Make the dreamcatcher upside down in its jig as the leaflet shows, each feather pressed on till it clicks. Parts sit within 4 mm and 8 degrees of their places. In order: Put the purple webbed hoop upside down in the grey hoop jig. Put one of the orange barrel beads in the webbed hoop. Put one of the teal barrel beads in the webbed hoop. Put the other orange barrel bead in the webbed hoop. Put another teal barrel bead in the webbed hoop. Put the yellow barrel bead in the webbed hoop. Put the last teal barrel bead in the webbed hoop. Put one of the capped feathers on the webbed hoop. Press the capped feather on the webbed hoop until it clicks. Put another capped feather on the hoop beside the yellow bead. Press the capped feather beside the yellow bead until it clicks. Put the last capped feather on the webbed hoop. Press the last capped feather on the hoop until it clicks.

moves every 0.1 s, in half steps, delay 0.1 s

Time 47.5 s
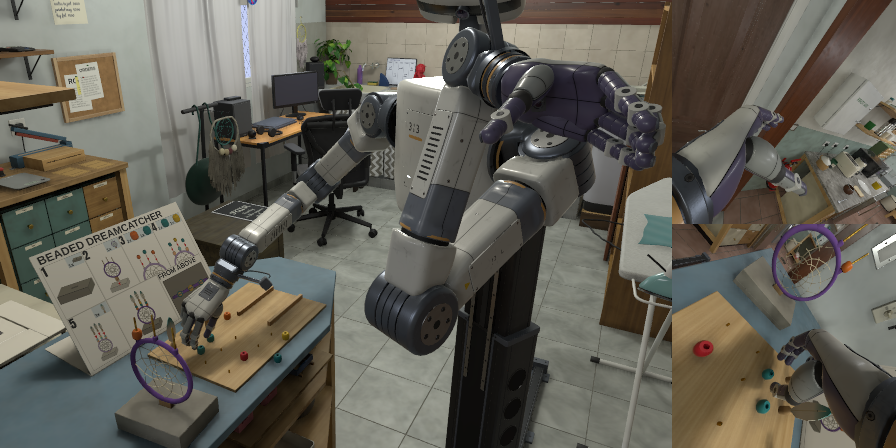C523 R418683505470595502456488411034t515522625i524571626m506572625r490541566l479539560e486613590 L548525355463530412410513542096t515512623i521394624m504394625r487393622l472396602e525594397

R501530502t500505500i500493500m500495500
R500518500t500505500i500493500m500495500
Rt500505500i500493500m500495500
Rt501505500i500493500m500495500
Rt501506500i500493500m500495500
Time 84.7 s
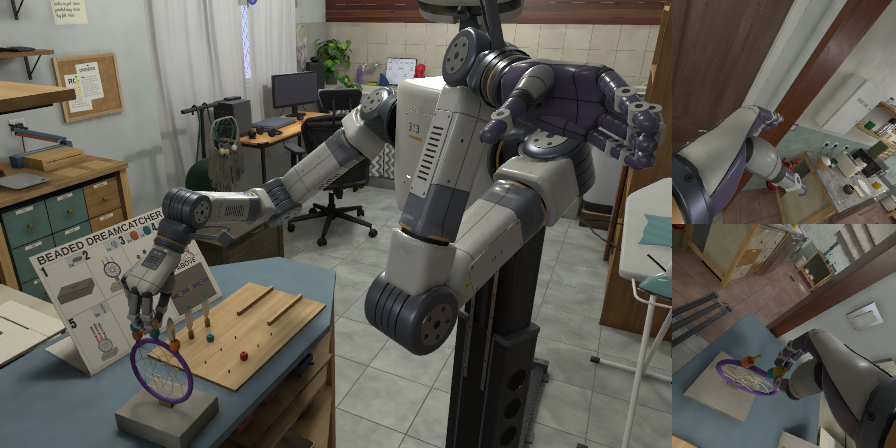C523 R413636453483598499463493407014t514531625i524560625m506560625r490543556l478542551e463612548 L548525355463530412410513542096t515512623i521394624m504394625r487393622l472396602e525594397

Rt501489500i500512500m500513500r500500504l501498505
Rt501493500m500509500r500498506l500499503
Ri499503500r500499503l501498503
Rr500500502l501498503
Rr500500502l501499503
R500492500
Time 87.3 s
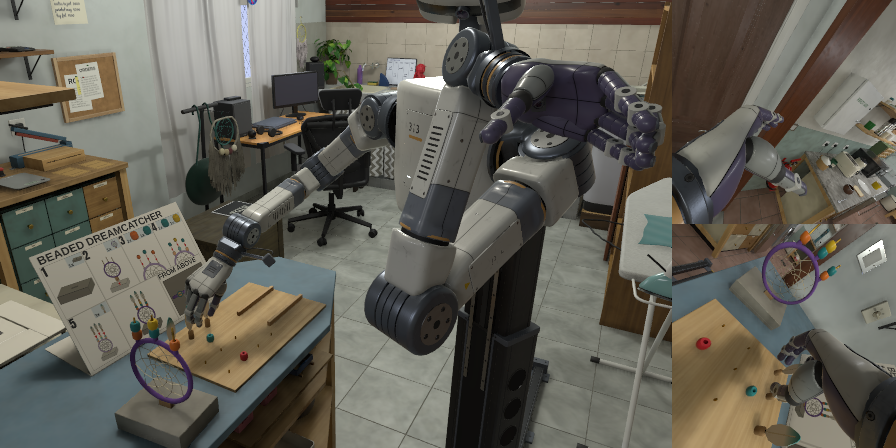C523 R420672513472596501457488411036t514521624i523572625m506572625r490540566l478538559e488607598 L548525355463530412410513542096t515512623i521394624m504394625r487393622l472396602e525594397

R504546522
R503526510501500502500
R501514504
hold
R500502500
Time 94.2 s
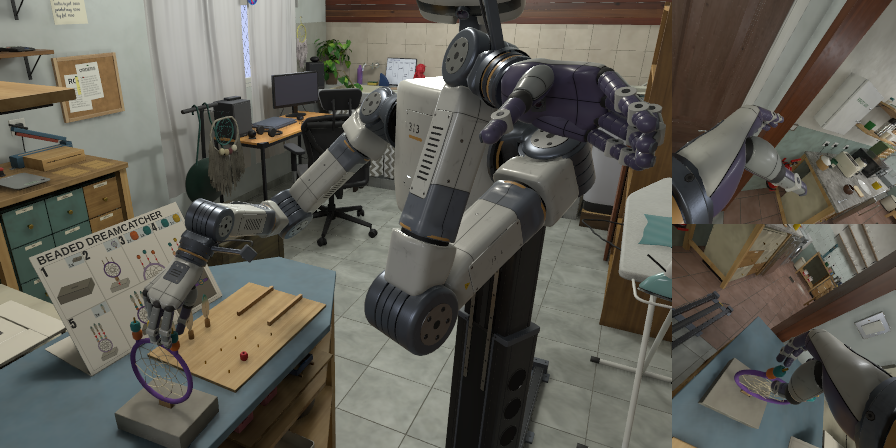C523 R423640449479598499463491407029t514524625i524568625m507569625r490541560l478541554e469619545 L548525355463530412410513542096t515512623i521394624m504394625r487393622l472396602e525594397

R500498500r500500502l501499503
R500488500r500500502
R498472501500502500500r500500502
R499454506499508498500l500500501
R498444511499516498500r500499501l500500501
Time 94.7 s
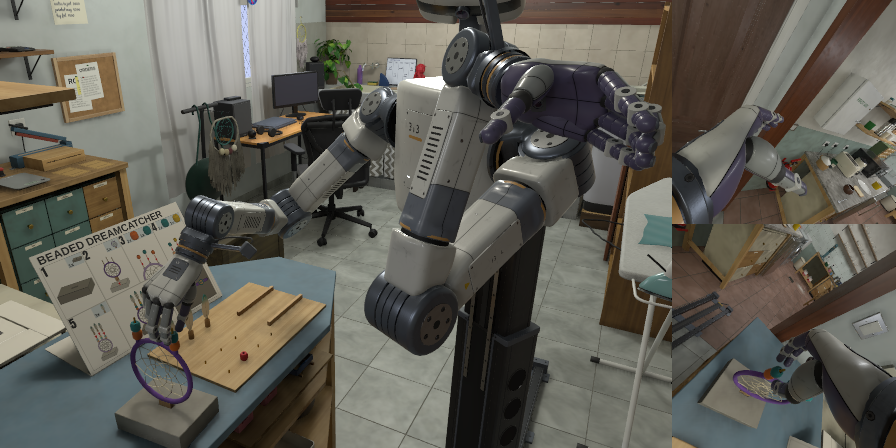C523 R423637449479598499463491408028t514525625i524568625m507568625r490541565l479539558e468618545 L548525355463530412410513542096t515512623i521394624m504394625r487393622l472396602e525594397

R497454530500524497500
R495470551499530496500
R492490567499536496500
R492504575499538496500
R491514576498538497500
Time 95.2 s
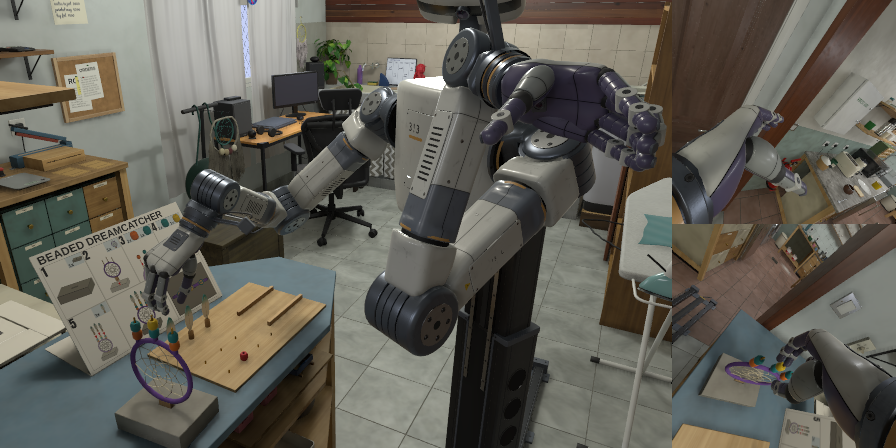C523 R422628459482598502443492419028t514525625i524568625m507568625r490540566l479539559e468617548 L548525355463530412410513542096t515512623i521394624m504394625r487393622l472396602e525594397

R492520575498538497500
R491526573499538496500
R492528570499538496500
R492530570498538497500
R493532572498538497500
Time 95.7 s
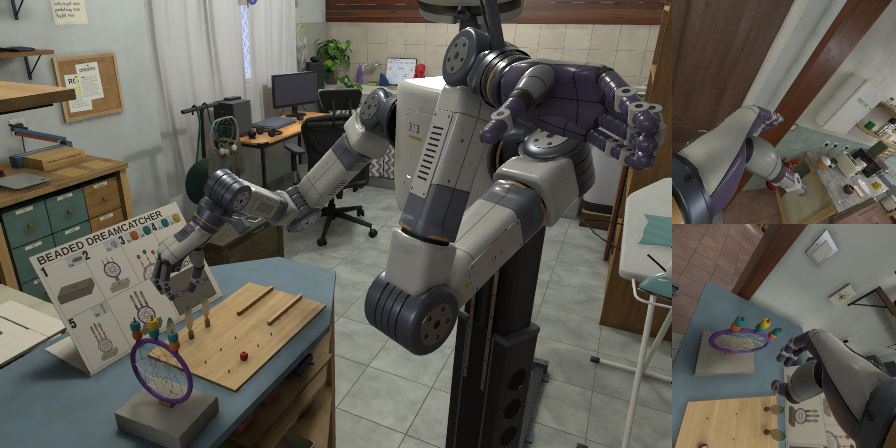C523 R420633479487599506418493444028t514525625i524568625m507568625r490540566l479539559e475621560 L548525355463530412410513542096t515512623i521394624m504394625r487393622l472396602e525594397

R493534572499536498500
R492534570497538500500
R492534570496538498500
R491536569496538498500
R491538569499538498500
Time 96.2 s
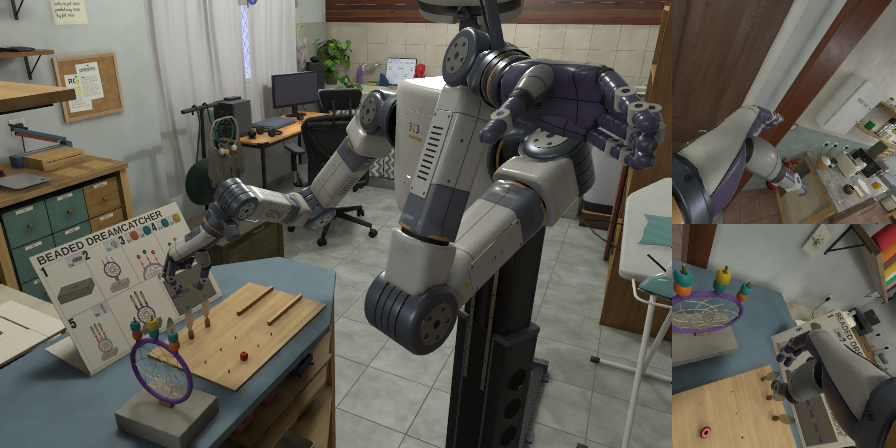C523 R418642498491599506403493476028t514525625i524568625m507568625r490540566l479539559e484625569 L548525355463530412410513542096t515512623i521394624m504394625r487393622l472396602e525594397

R493538569497538500500
R494538566497538500500
R494540566497538500500
R494540566497538500500e529506516
R494542566496538501500
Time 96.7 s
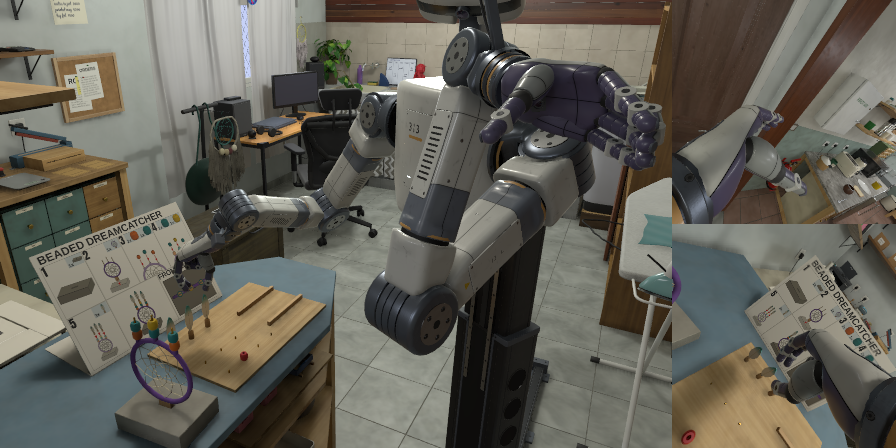C523 R416652516494600505401494511028t514525625i524568625m507568625r490540566l479539559e493627575 L548525355463530412410513542096t515512623i521394624m504394625r487393622l472396602e525594397

R493542565496536501500
R494542559497534500500
R494532546497528500500
R498524531498520501500
R499514516500510500500
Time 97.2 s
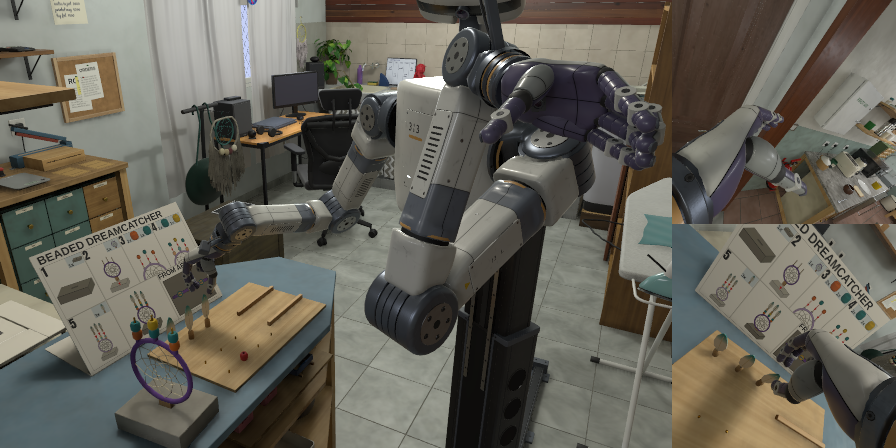C523 R414662532496600502409495541028t514525625i524568625m507568625r490540566l479539559e500629576 L548525355463530412410513542096t515512623i521394624m504394625r487393622l472396602e525594397

R499506506500504500500
R500502503
hold
hold
hold
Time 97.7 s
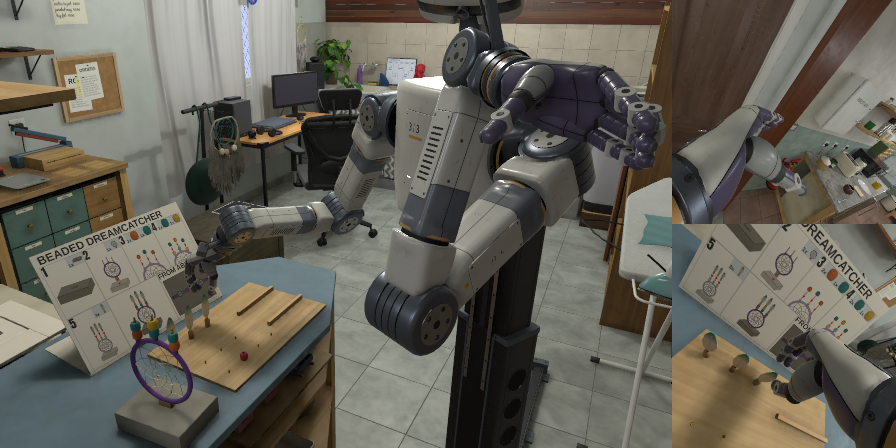C523 R415665534495600502411495546028t514525625i524568625m507568625r490540566l479539559e501630576 L548525355463530412410513542096t515512623i521394624m504394625r487393622l472396602e525594397

R500518500500502500500t501503500i500499500m499499500
R501540502t501508498i499497499m499497499r500500499l500501499
R501564502t501503500i500499500m500499500r499500500l500501500
R501578502t500505499i499497500m500497499r500500499l500500499e513508493
R503576500t500499500i500501500m501500500r500500501l500500501e510508493
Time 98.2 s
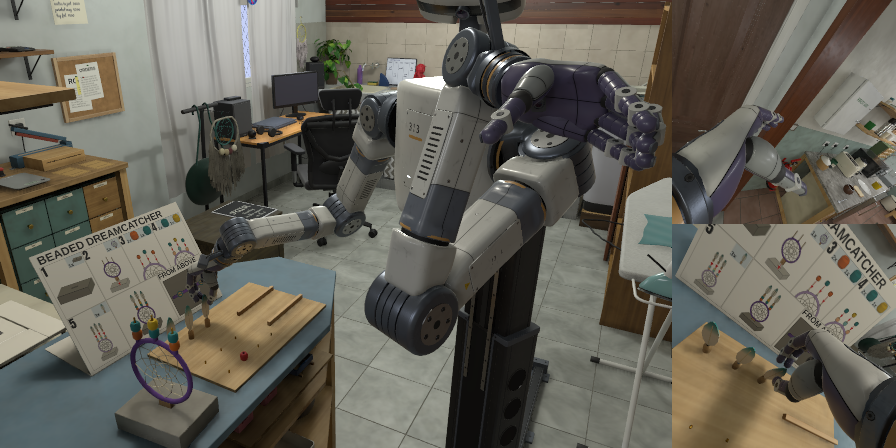C523 R414674534496600502412495547022t515530624i524567625m506567625r490540565l479539559e503631575 L548525355463530412410513542096t515512623i521394624m504394625r487393622l472396602e525594397

R500560500t500504499i500498499m500497499r500500499l500500499
R500544500t500499500i500499500m500500501r500500501l500500501
R502530499t500504500i500497500m499498500r500500499l500500499
R502516499t501507498i500496499m500497499r500500497l501500497
Rt500497501i500501500m500501500r500500501l500500501
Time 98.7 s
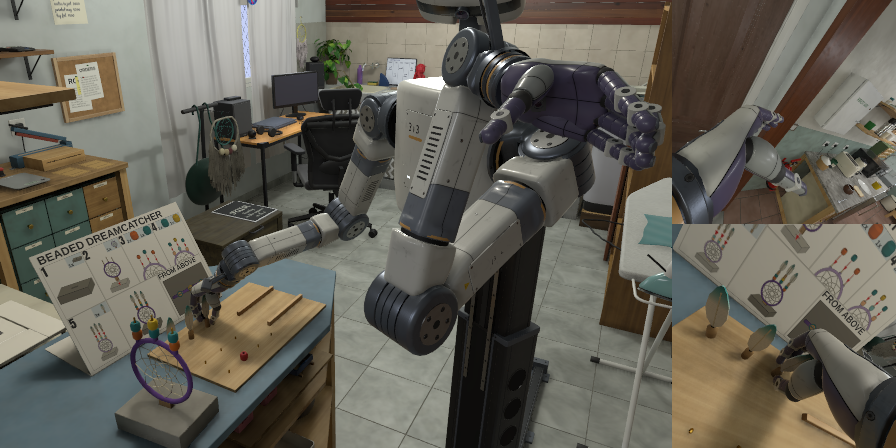C523 R415687534496600502412495546017t515533623i523564625m506564625r490540565l478539559e505633573 L548525355463530412410513542096t515512623i521394624m504394625r487393622l472396602e525594397

Rm500502501
Rt499492502r500500502l500500502
Rt500497501i500501501r500500501
Rt500499500
hold
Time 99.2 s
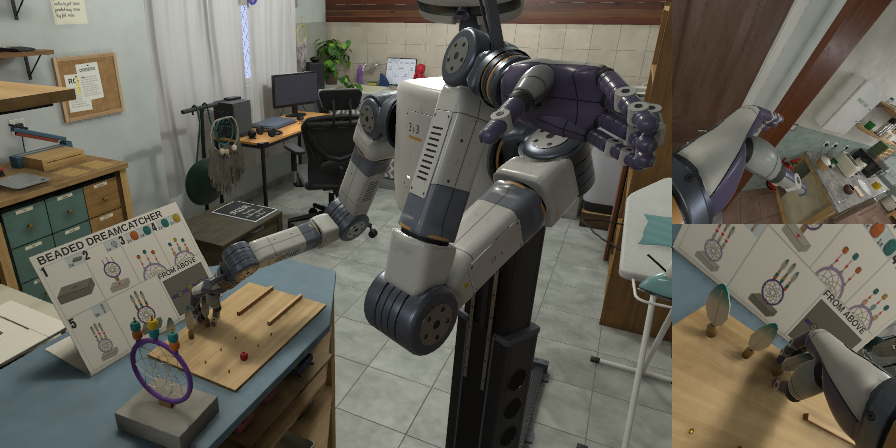C523 R415688534496600502412495546023t515528625i523566625m506566625r490540566l479539559e505633573 L548525355463530412410513542096t515512623i521394624m504394625r487393622l472396602e525594397

Rt500503500i500498500m500498500
Rt500505500i500494500m500495500
Rt500505500m500495500
Rt500505500i500494500m500495500
Rt500505500i500494500m500495500
Rt500505500i500494500m500495500
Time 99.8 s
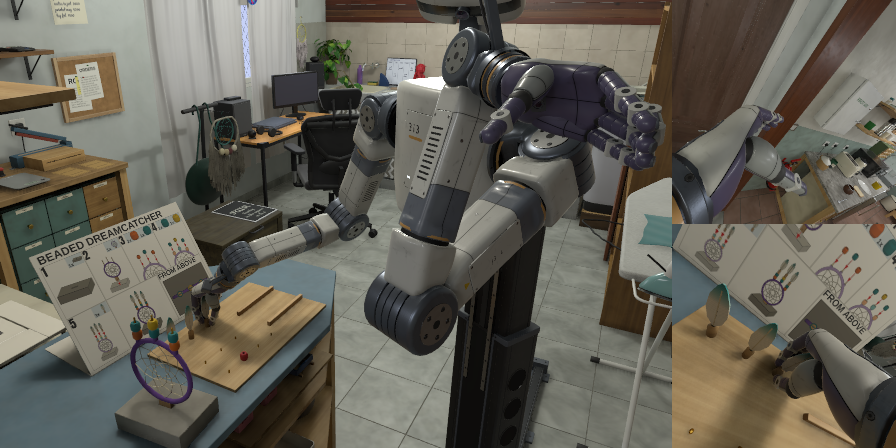C523 R415687534496600502412495546011t515534625i524559626m506560626r490540566l479539559e505633573 L548525355463530412410513542096t515512623i521394624m504394625r487393622l472396602e525594397

Rt500500499i500499500m500494500
Ri500500499m500494500
Rt500505499i499495499m500499499
Rt501512497i499492498m500499498r500501498l500500499
Rt501515497i499491498m500498498r500500497l501500497
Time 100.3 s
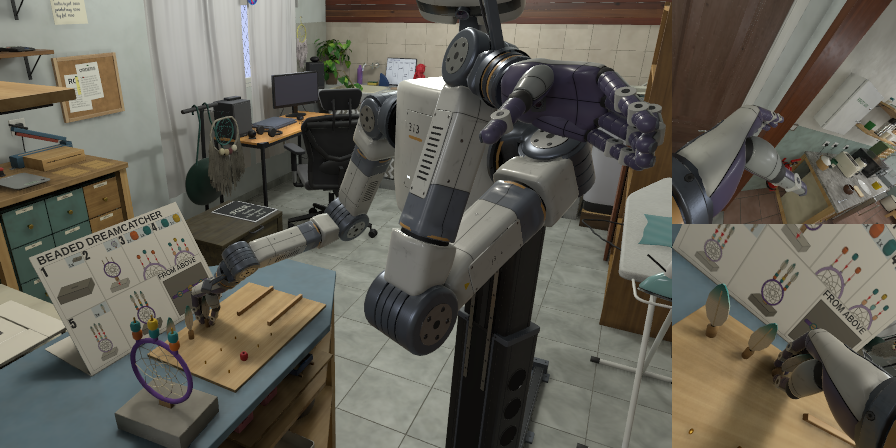C523 R415687534495600502412495546007t515534625i524557626m506555626r490540566l479539559e505633573 L548525355463530412410513542096t515512623i521394624m504394625r487393622l472396602e525594397

R500492500m500496498
R500480500t502512497i498492497r500500497
R502464499500496500500r500500497l501500498
R504452495500488500500i497491497r500500497l500500498
R511440482500478500500
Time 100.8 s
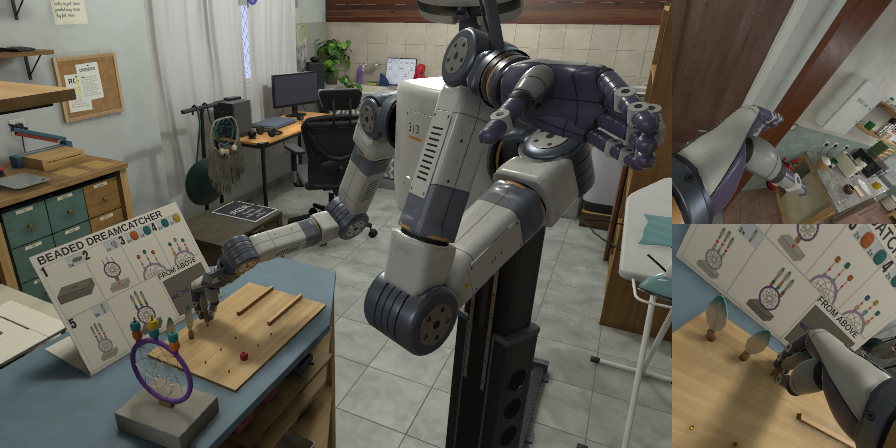C523 R415682534495600502411495545004t514537625i525557626m506555625r490540562l479539556e505633574 L548525355463530412410513542096t515512623i521394624m504394625r487393622l472396602e525594397

R521430465502470499500t503511496r500500497l500500498e492480533
R531426450500464500500e488480531
R535428443500462500500t503512496i498490496r500501497l500501498e488482524
R536434437500464500500t503514496i497489496m500495498l500501498e482486513
R534438431500464500500t503515495m500495497
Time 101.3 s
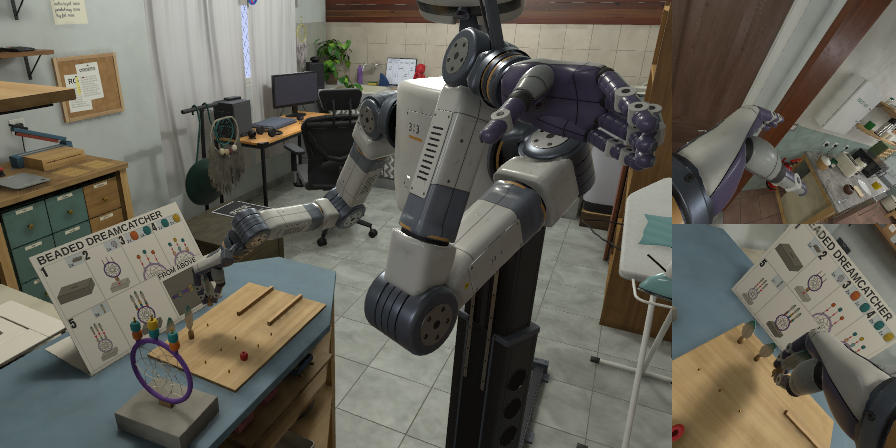C523 R422664522494600501402494516004t515536625i525557626m506555625r491540558l479540553e503628581 L548525355463529412410513542096t515512623i521394624m504394625r487393622l472396602e525594397

R531442428499462498500r499501499l500501499
R529444424499462498500
R525444422500464500500t503514495i498489496m499496498r499501499l500501499
R520446419500464500500t503512496i498490496r500502499
R514448418499464498500t503511497m500497499
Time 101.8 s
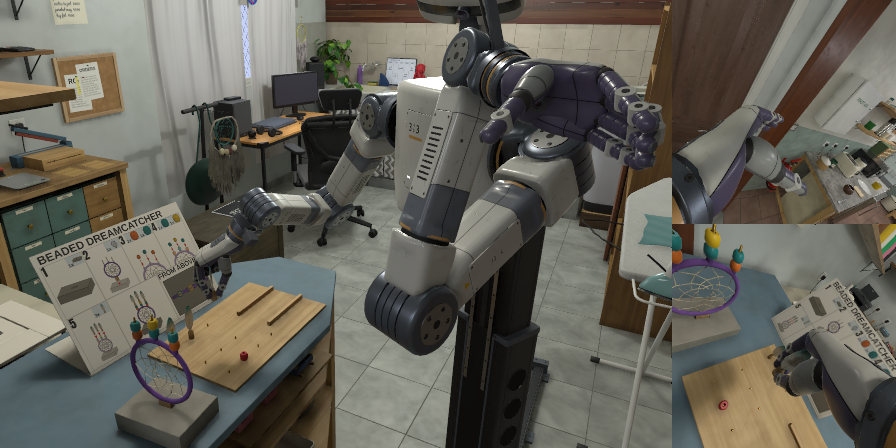C523 R430648503494600500402494483004t515537624i525557627m506555625r490541556l478541551e495626579 L548525355463529412410513542096t515512623i521394624m504394625r487393622l472396602e525594397

R510450416499462498500
R505452412500462500500
R501456413500464500500t503512496
R494456410499464498500t503513496
R487458411497464500500t503514495
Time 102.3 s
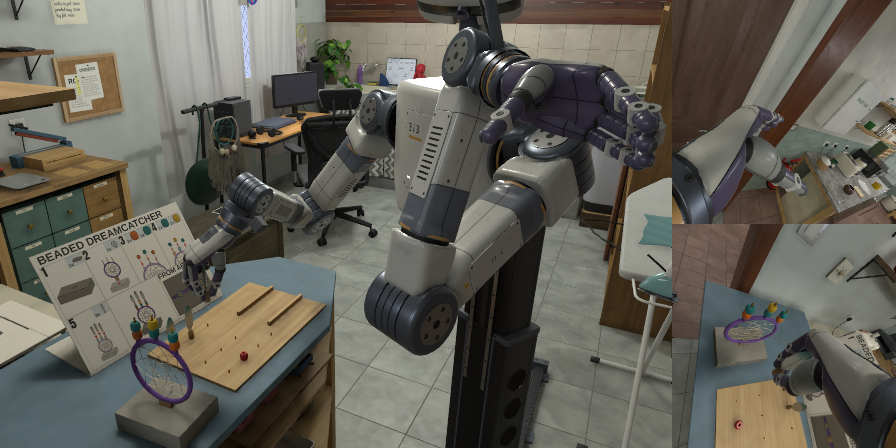C523 R432636480495600498413495451004t515536625i525557626m507554625r490543556l478542551e482625565 L548525355463530412410513542096t515512623i521394624m504394625r487393622l472396602e525594397

R483462411498462501500t503512496
R479468409498462501500t503513495i497489496
R475474414499466498500t503514495m499496498
R474482420499470498500t503515495i497488496
R478494439498476501500
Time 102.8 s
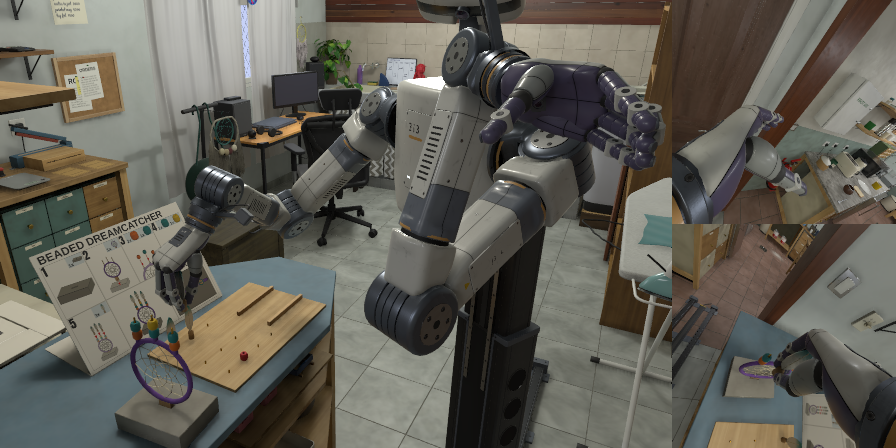C523 R426627456497600497433495425004t515537624i524557626m506554625r490543556l478542551e469620547 L548525355463530412410513542096t515512623i521394624m504394625r487393622l472396602e525594397

R486506463498482501500
R493510483498490501500
R498508494
hold
hold
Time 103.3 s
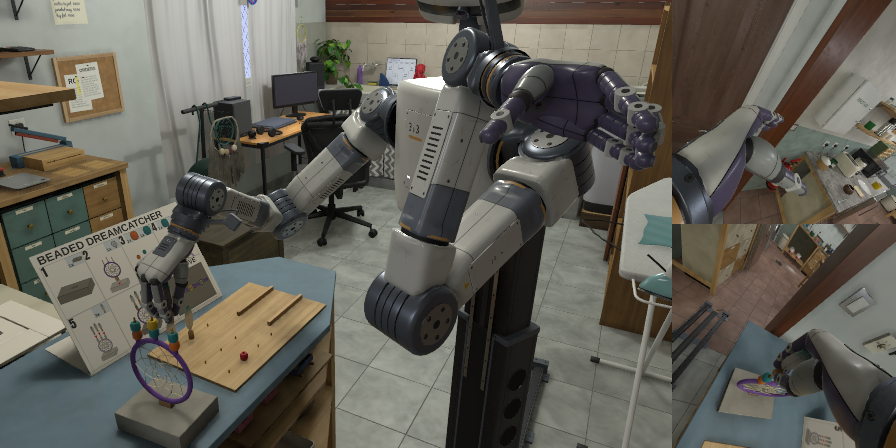C523 R424628449497600496443495418004t515537624i525557626m506554625r490543556l478542551e466617540 L548525355463529412410513542096t515512623i521394624m504394625r487393622l472396602e525594397

hold
R500506503495492496500
R499514506490486493500
R497518507490488493500
R498520504495492496500
R500520503
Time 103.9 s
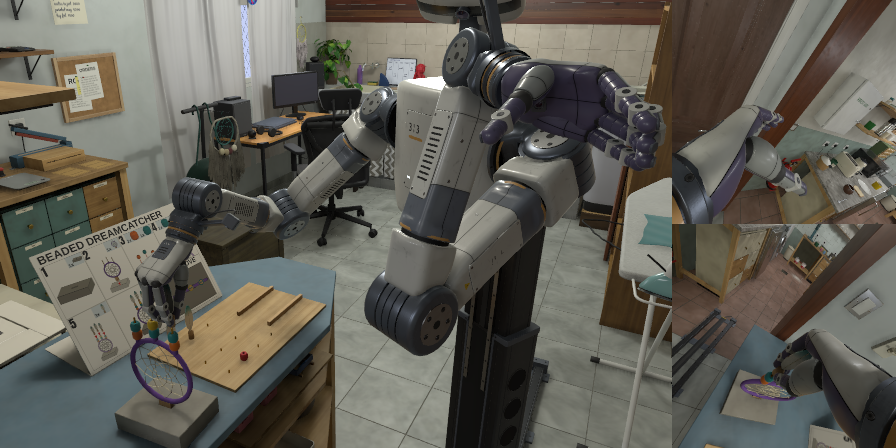C523 R424630449501600490448492415004t515537624i525557626m506554625r490543556l478542551e467618542 L548525355463530412410513542096t515512623i521394624m504394625r487393622l472396602e525594397

R502520499
hold
R500504500
hold
hold
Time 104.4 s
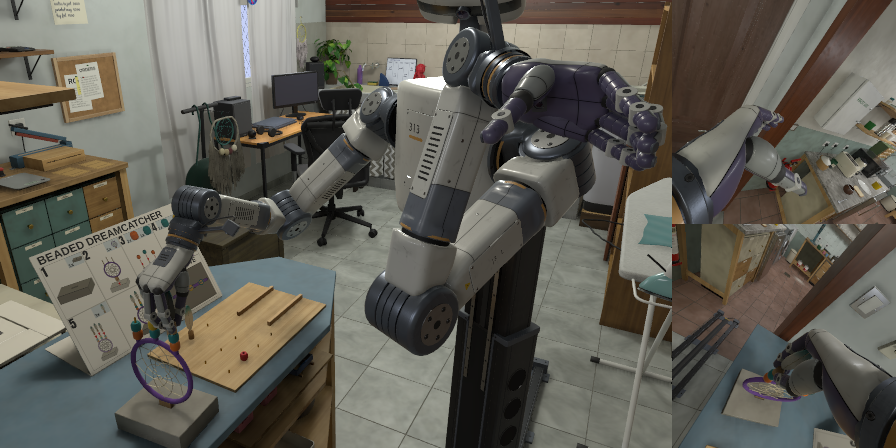C523 R424634449501599490450492414004t515537624i525557626m506554625r490543556l478542551e468619543 L548525355463530412410513542096t515512623i521394624m504394625r487393622l472396602e525594397

Rt504515495i497487495m500497499
Rt503511497i498491497m500498499
Rt501503499i499497499m500499500
Rt500499500i499502500m500501500
Rt500497500i500504500m500504500
Rt500495500i500506500m500506500
Rt500494500i500507499m500509501r500499502l500499501
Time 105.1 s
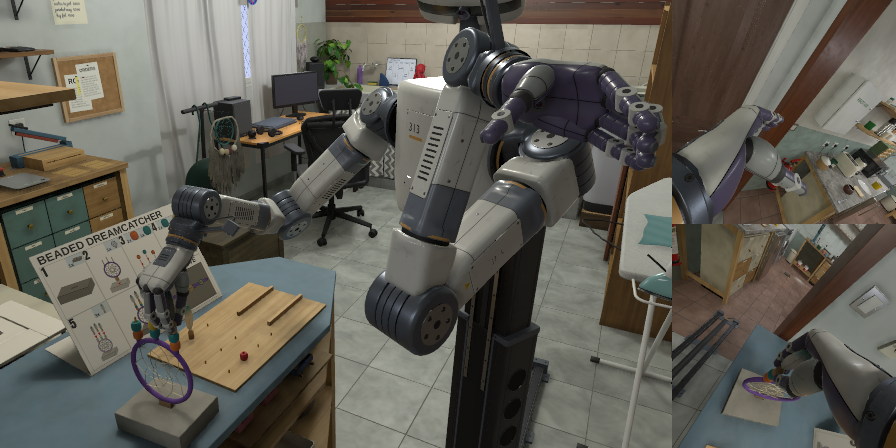C523 R424634450501599490450492414007t515535625i525559627m506555625r490543556l478542551e468619544 L548525355463530412410513542096t515512623i521394624m504394625r487393622l472396602e525594397

Rt500497500i499504499m500505501r500498506l500498505
Ri499501499r500498505l500499504
R502496499i499498500r500497505l501499506
R500488500m501500500r500498503
R499484498i500499500r500499503l501499504
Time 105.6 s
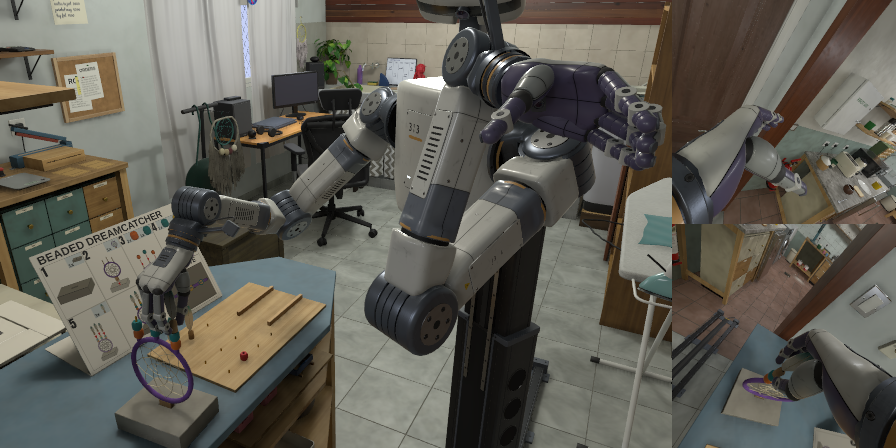C523 R424634449502599490450492414018t515530625i524564625m506563626r490540561l478540555e468619543 L548525355463530412410513542096t515512623i521394624m504394625r487393622l472396602e525594397

R499488498l500500502
R500496500
Rr500501501
Rr500501501
Rr500501501
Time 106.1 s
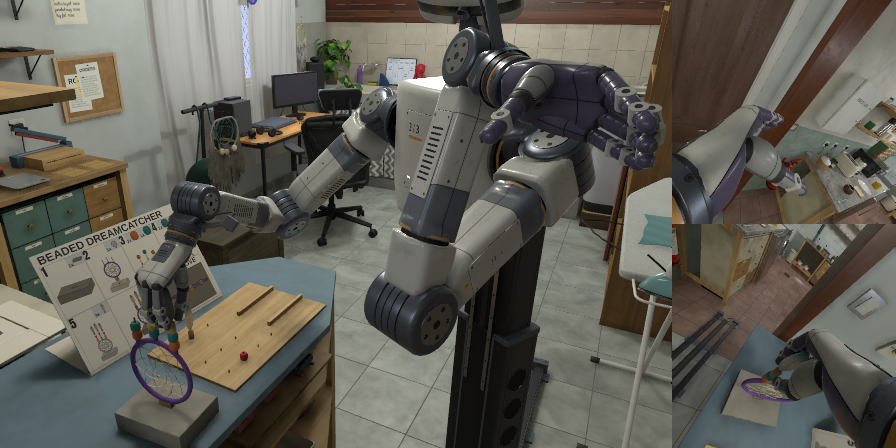C523 R424631449501599490450492414017t515530625i524563625m507563626r490539565l478539559e468618543 L548525355463530412410513542096t515512623i521394624m504394625r487393622l472396602e525594397

hold
Rt500506500i500495500m500494500
hold
Rt500506500i500494500m500494500
Rt500505500i500494500m500494500
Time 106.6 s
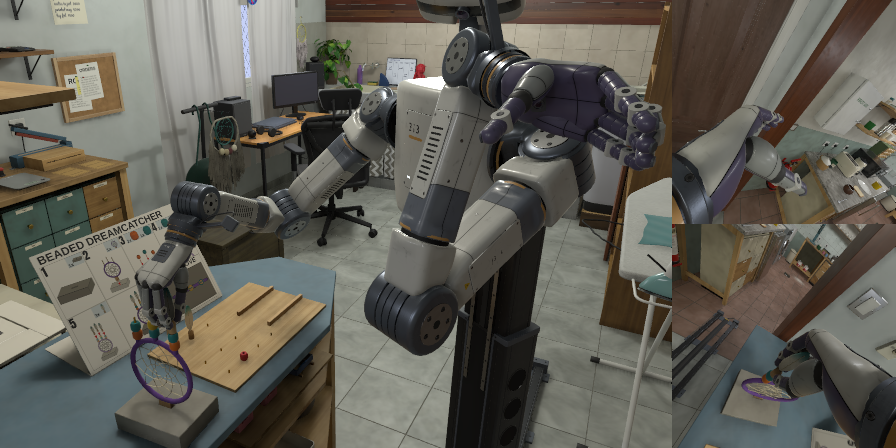C523 R424632449501599490450492414008t515535625i524559626m507558626r490540566l478539559e468618543 L548525355463530412410513542096t515512623i521394624m504394625r487393622l472396602e525594397

Rt500501500i500499500m500494500
Rt500504499i499498499m499498499
Rt501509497i499496498m499498498r500500499l501500499
Rt501511496r500500497l501500497
Rt501508497
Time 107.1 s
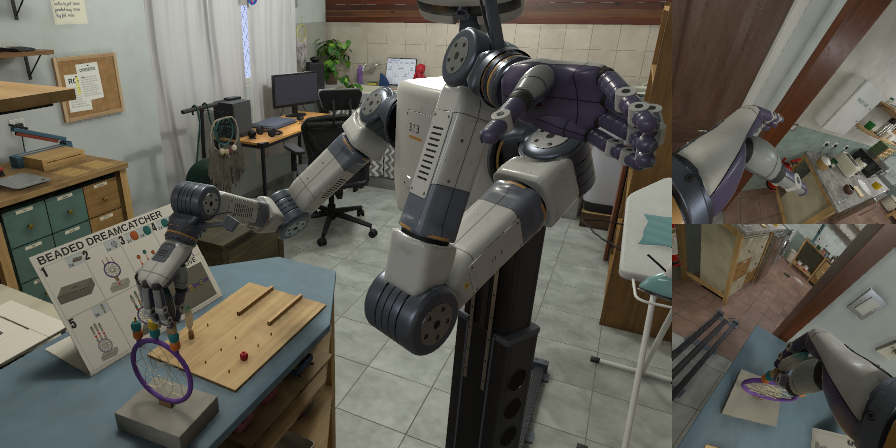C523 R424631449501599490450492414003t515537625i524557626m506554625r490540565l479539559e468618543 L548525355463530412410513542096t515512623i521394624m504394625r487393622l472396602e525594397

Rt501507498i499494498m500498499r500500497
Rt501504499i498493498m500498499r500500497l500500498
Rl500500498
Rr500501498
R500506500l500501499
R500514500
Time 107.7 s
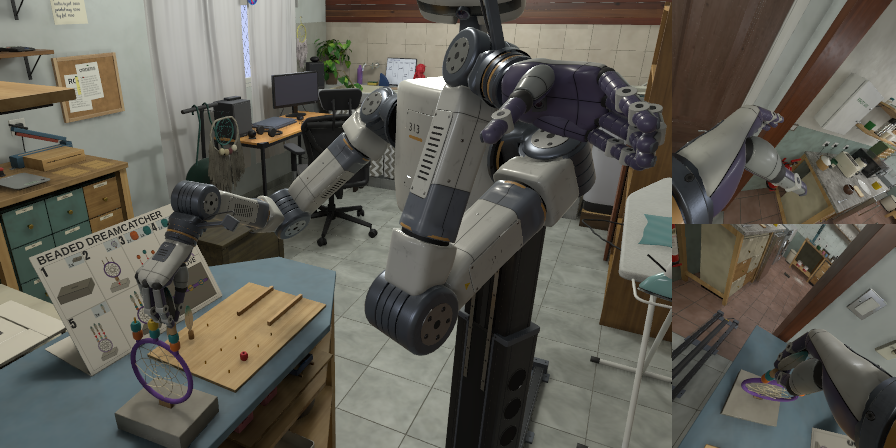C523 R424631449501599490450492414000t515540623i524556626m506552624r490540560l479539555e468618543 L548525355463529412410513542096t515512623i521394624m504394625r487393622l472396602e525594397

R500522500
R498528501
R497532502i499495498
hold
R495522504
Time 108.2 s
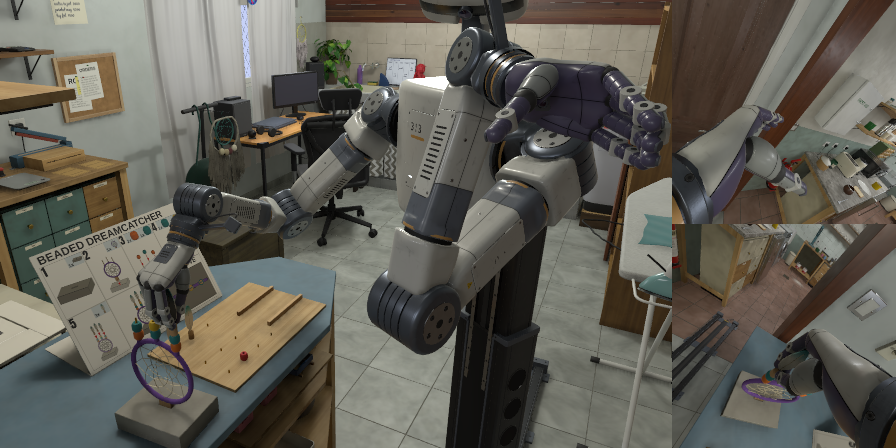C523 R424632449501599488450490414000t515540623i524557626m506551624r490541560l479540554e468619543 L549524355463529412410512542096t515512623i521394624m504394625r487393622l472396602e525594397

R494510502
R494500502
R496492501
R498490501
R500490500t501505499i499497499
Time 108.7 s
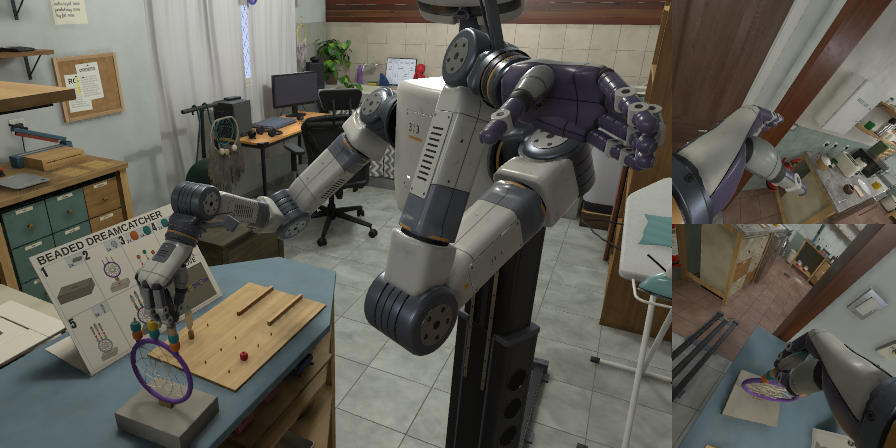C523 R424631449502599490450492414000t515540623i524556625m506551624r490541560l479540554e468618543 L548525355463530412410513542096t515512623i521394624m504394625r487393622l472396602e525594397

R500492500
Rr499501499
R500498500m500498499l500500499
hold
Ri500497499
hold
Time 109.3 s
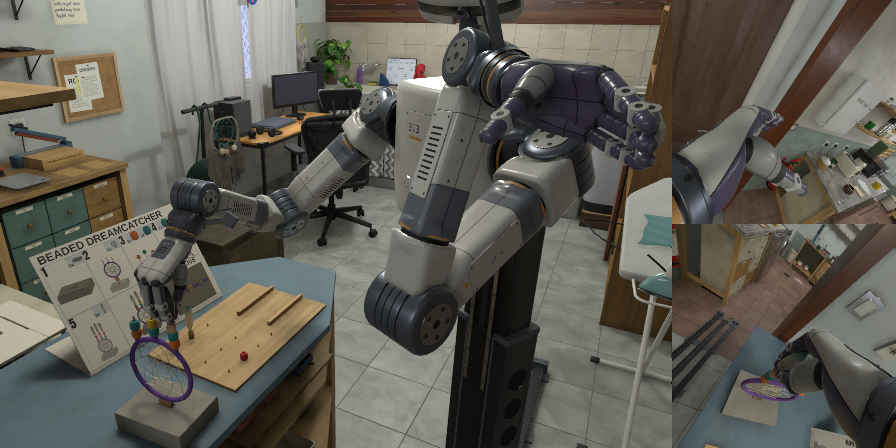C523 R424630449502599490450492414000t515542623i524556625m506552624r490542559l478541554e467618543 L548525355463530412410513542096t515512623i521394624m504394625r487393622l472396602e525594397

hold
R500502500t500502500i499499500m500499500
R498506501t500499500i499500500m500501500
Rt500497500i500502500m500503500
R500498500t500495500i500504500m500505500
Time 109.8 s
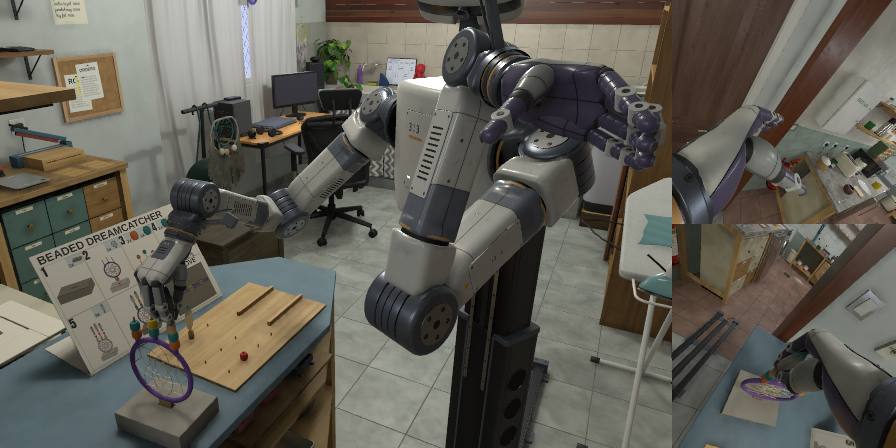C523 R424630449502599490450492414000t515541624i524556626m506552625r490542559l478540553e467618543 L548525355463530412410513542096t515512623i521394624m504394625r487393622l472396602e525594397

R500476500t500487500i500512500m500514500r500500502l500500502
R500452500t500487501m500513501r500498503l500499504
R500432500m500510501r500498504
R502420499r500498503l501499503
R499424506500504500500t500498500r500500502l501499502
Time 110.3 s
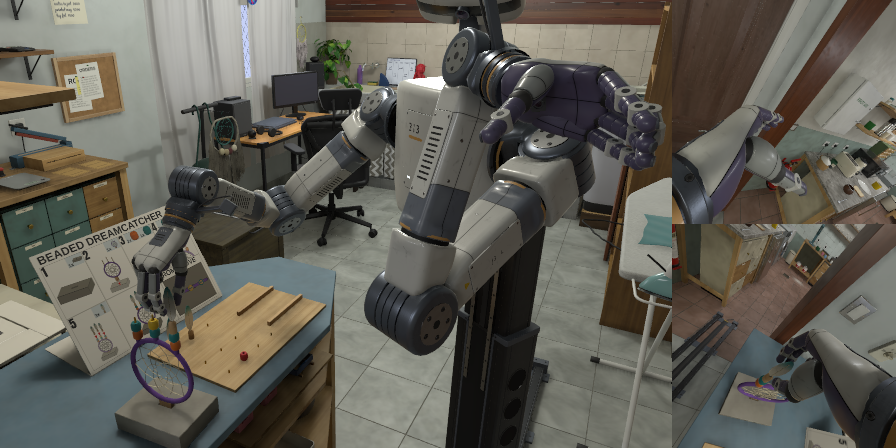C523 R424622450501599490449492414025t515527624i524568625m506567625r490540562l478540557e464615541 L548525355463529412410513542096t515512623i521394624m504394625r487393622l472396602e525594397

R496442515500512500500r500500502l501500502
R491466536500522500500
R489484560502530499500r500500502
R484500576503534500500
R482514580503536500500
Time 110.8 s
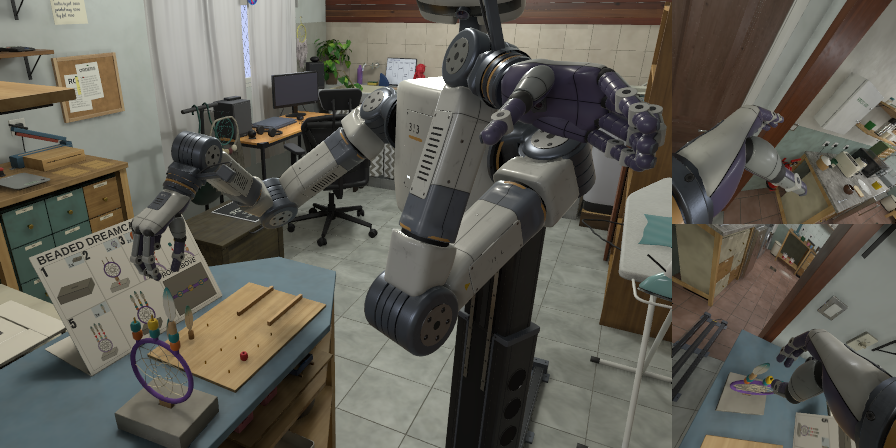C523 R422609457500599490437492422027t515526624i524568625m506568625r490540565l479539559e461611543 L548525355463530412410513542096t515512623i521394624m504394625r487393622l472396602e525594397

R483526579503538500500
R484534576503538500500
R484540573503538500500
R485546571503538500500
R485550568503538500500
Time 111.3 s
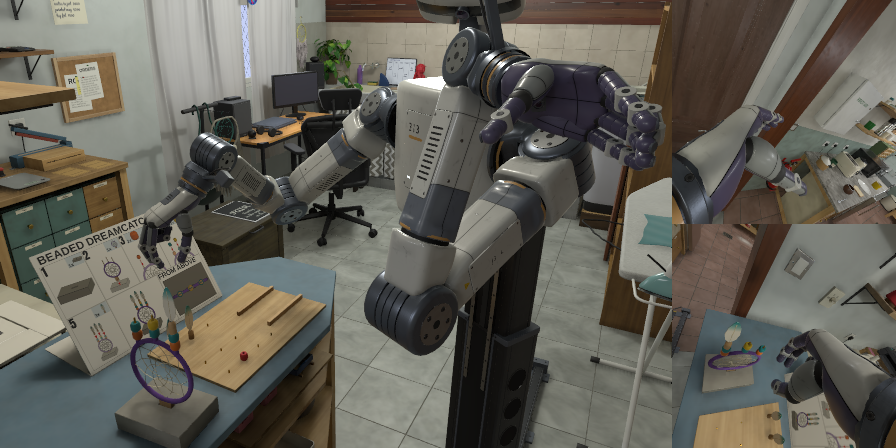C523 R417615478496600492415493448027t515526624i524568625m506568625r490540566l479539559e467615558 L548525355463530412410513542096t515512623i521394624m504394625r487393622l472396602e525594397

R485554565503538500500
R486558562502540499500
R486558559502538499500
R487562557503538500500
R487564554503538500500
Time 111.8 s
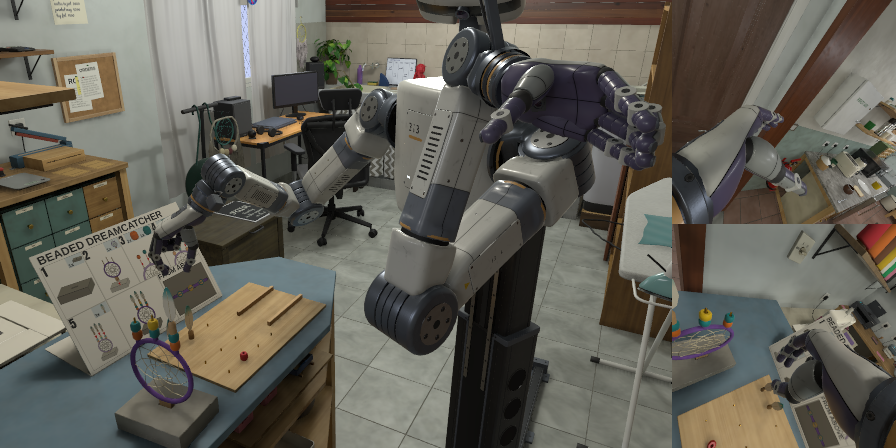C523 R413630495495600495402494481027t515526624i524568625m506568625r490540566l479539559e477620567 L548525355463530412410513542096t515512623i521394624m504394625r487393622l472396602e525594397

R487564554503538500500
R489566553503538498500e527514510
R489568550503538498500
R488570548503538500500
R490570547503538500500
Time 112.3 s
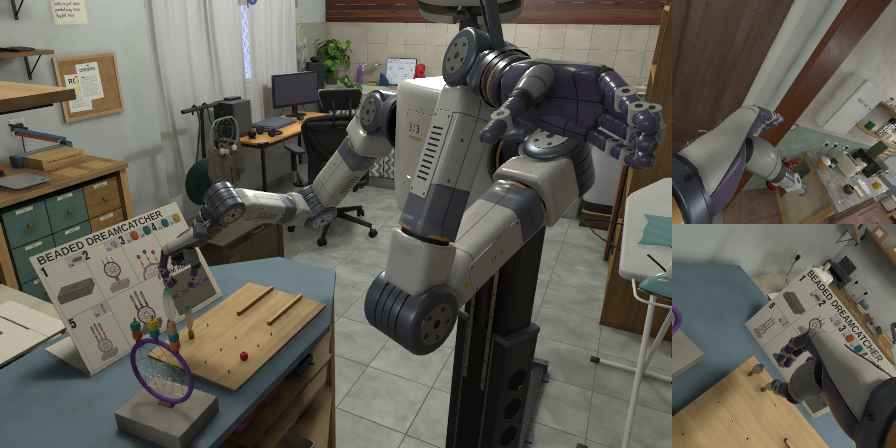C523 R410647509494600499401495516027t515526624i524568625m506568625r490540566l479539559e485625570 L548525355463530412410513542096t515512623i521394624m504394625r487393622l472396602e525594397

R490566544502536499500
R491554536502530499500
R493540525502522499500
R498524514502514499500
R499512506
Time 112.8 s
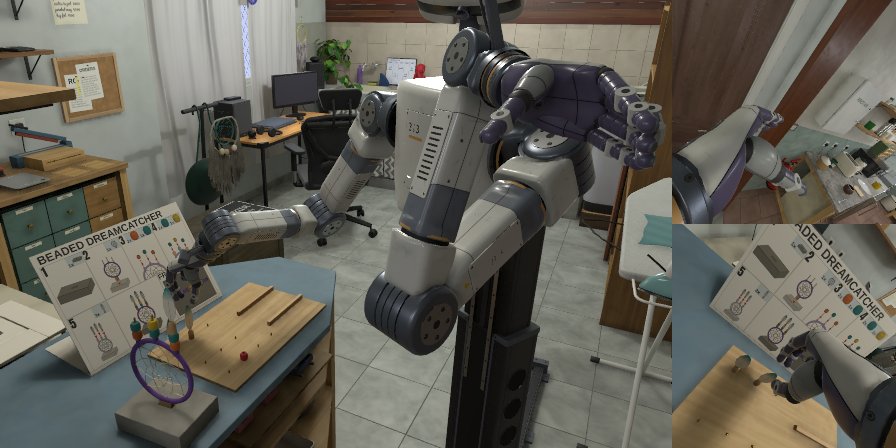C523 R408663520495600502410495544027t515526624i524568625m506568625r490540566l479539559e490629567 L548525355463530412410513542096t515512623i521394624m504394625r487393622l472396602e525594397

R500506503500502500500
R500502500
hold
hold
R500502500t500501500i500499500m500499500
R500518500t500503500
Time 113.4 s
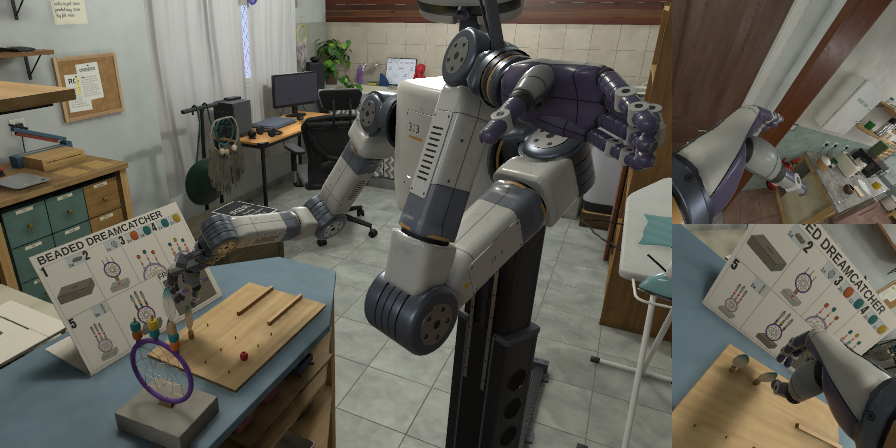C523 R407664521496600502412495546027t515526624i524568625m506568625r490540566l479539559e490629567 L548525355463530412410513542096t515512623i521394624m504394625r487393622l472396602e525594397

R501538502500502500500t501508498i500496499m500497499r500501498l500500498e506504501
R501562502t500502500i500499500m500499500r500501500l501500500e510506497
R500578503t500505499i500497499m500497499r500501499l500500499e514510492
R500576500t500499500i500501500m501500500r500500501l500500501e515510489
R502562499t500504499i500498499m500498499r500500499l500500499e510508490
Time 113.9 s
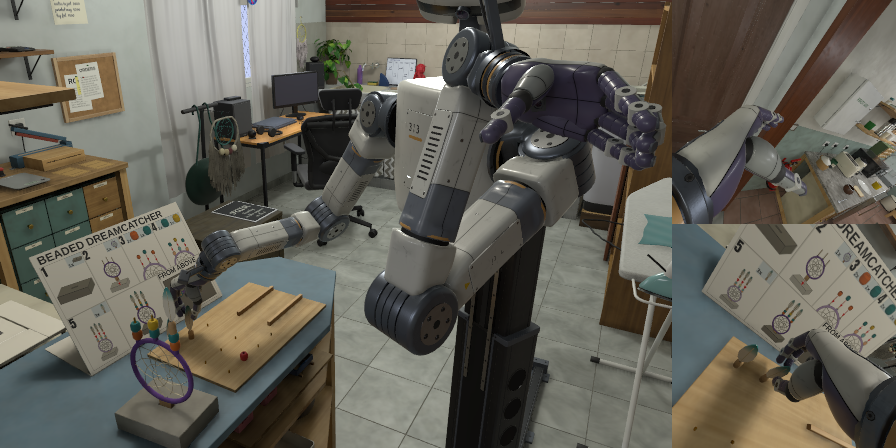C523 R407676521496600502412495547020t515530624i524566625m506566625r490540565l479539559e492631566 L548525355463530412410513542096t515512623i521394624m504394625r487393622l472396602e525594397

R502544499t500499500i500501500m500500501r500500501l500500501
R500530500t500503500i500499500m500498500r500500499l501500499
R500516500t501506499i499497500m500497499r500500497l501500497
Rt500496501i500500501m500501500r500500501l500500501
hold
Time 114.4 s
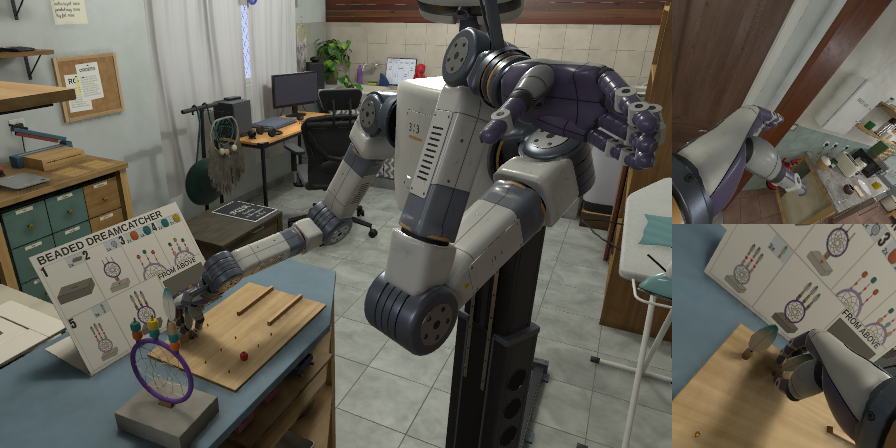C523 R407687521496600502412495547015t515534623i523564625m506563624r490540564l479539558e494632564 L548525355463530412410513542096t515512623i521394624m504394625r487393622l472396602e525594397

Rt499493501r500500502l500500502
Rt500497501r500500501
hold
hold
Rt500504500i500497500m500498500
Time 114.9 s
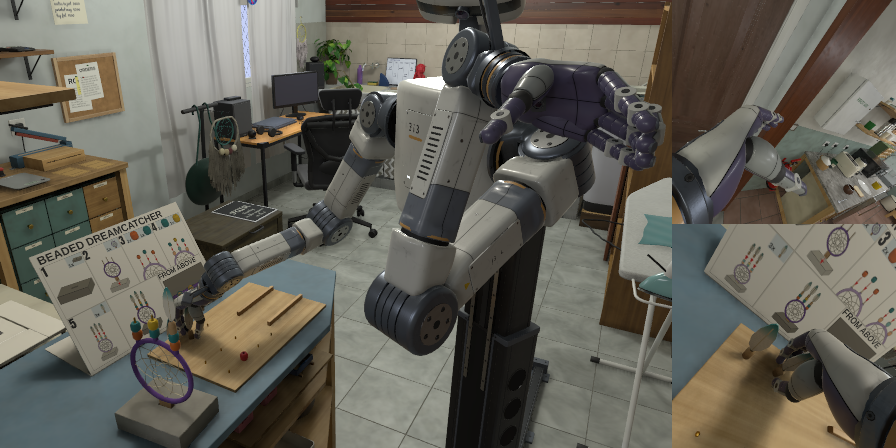C523 R408688521496600502412495547022t515528625i524565625m506565625r490540566l479539559e494632564 L548525355463530412410513542096t515512623i521394624m504394625r487393622l472396602e525594397

Rt500507500i500495500m500496500
Ri500495500m500496500
Rt500506500i500494500m500496500
Rt500506500i500495500m500496500
Rt500501500i500494500m500496501
